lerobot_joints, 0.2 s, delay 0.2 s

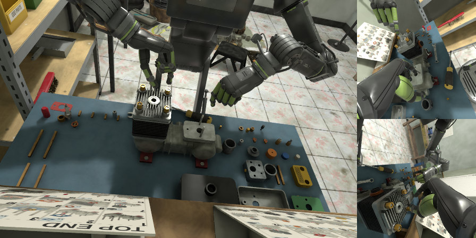R joints 73 65 -75 118 118 -49 -87, 413 -132 264, 44 33 -83, -44 89 11, 12, tips 15 27 124, 16 66 126, 6 43 74, -10 40 66, -22 39 59. L joints 41 40 -46 124 67 -77 -8, 370 73 182, 0 0 -100, -31 95 0, 39, tips 15 -10 124, 15 -84 125, 7 -43 74, -10 -40 66, -21 -39 60. Torso joints 453. Base. Camera 891 -154 662, -66 13 -74, -1 98 18
{"right_j1.pos": 73.1, "right_j2.pos": 65.4, "right_j3.pos": -75.3, "right_j4.pos": 117.8, "right_j5.pos": 117.8, "right_j6.pos": -49.4, "right_j7.pos": -86.9, "right_grip.pos": 13, "right_thumb_x.pos": 15.0, "right_thumb_y.pos": 27.1, "right_thumb_z.pos": 124.4, "right_index_x.pos": 15.6, "right_index_y.pos": 65.9, "right_index_z.pos": 125.6, "right_middle_x.pos": 6.2, "right_middle_y.pos": 43.1, "right_middle_z.pos": 73.9, "right_ring_x.pos": -9.7, "right_ring_y.pos": 39.8, "right_ring_z.pos": 65.7, "right_little_x.pos": -21.7, "right_little_y.pos": 39.1, "right_little_z.pos": 59.2, "left_j1.pos": 40.5, "left_j2.pos": 40.1, "left_j3.pos": -46.4, "left_j4.pos": 124.0, "left_j5.pos": 67.2, "left_j6.pos": -77.2, "left_j7.pos": -7.7, "left_grip.pos": 41, "left_thumb_x.pos": 14.8, "left_thumb_y.pos": -9.6, "left_thumb_z.pos": 124.1, "left_index_x.pos": 15.1, "left_index_y.pos": -84.3, "left_index_z.pos": 125.2, "left_middle_x.pos": 6.6, "left_middle_y.pos": -43.4, "left_middle_z.pos": 74.4, "left_ring_x.pos": -9.8, "left_ring_y.pos": -40.1, "left_ring_z.pos": 66.1, "left_little_x.pos": -21.2, "left_little_y.pos": -39.3, "left_little_z.pos": 59.8, "t1.pos": 452.8, "forward.pos": 0.0, "left.pos": 0.0, "turn_left.pos": 0.0}

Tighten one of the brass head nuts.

{"right_j1.pos": 71.4, "right_j2.pos": 57.4, "right_j3.pos": -71.3, "right_j4.pos": 93.0, "right_j5.pos": 134.0, "right_j6.pos": -75.5, "right_j7.pos": -123.4, "right_grip.pos": 11, "right_thumb_x.pos": 14.6, "right_thumb_y.pos": 28.8, "right_thumb_z.pos": 124.2, "right_index_x.pos": 15.3, "right_index_y.pos": 65.4, "right_index_z.pos": 125.5, "right_middle_x.pos": 6.1, "right_middle_y.pos": 43.7, "right_middle_z.pos": 73.7, "right_ring_x.pos": -9.7, "right_ring_y.pos": 39.9, "right_ring_z.pos": 64.9, "right_little_x.pos": -21.5, "right_little_y.pos": 39.1, "right_little_z.pos": 59.4, "left_j1.pos": 40.6, "left_j2.pos": 40.1, "left_j3.pos": -46.4, "left_j4.pos": 124.1, "left_j5.pos": 67.3, "left_j6.pos": -77.2, "left_j7.pos": -7.7, "left_grip.pos": 41, "left_thumb_x.pos": 14.8, "left_thumb_y.pos": -8.8, "left_thumb_z.pos": 124.8, "left_index_x.pos": 15.2, "left_index_y.pos": -84.5, "left_index_z.pos": 125.2, "left_middle_x.pos": 6.6, "left_middle_y.pos": -43.3, "left_middle_z.pos": 73.6, "left_ring_x.pos": -9.9, "left_ring_y.pos": -40.1, "left_ring_z.pos": 65.2, "left_little_x.pos": -21.1, "left_little_y.pos": -39.3, "left_little_z.pos": 59.8, "t1.pos": 452.2, "forward.pos": 0.0, "left.pos": 0.1, "turn_left.pos": 0.0}
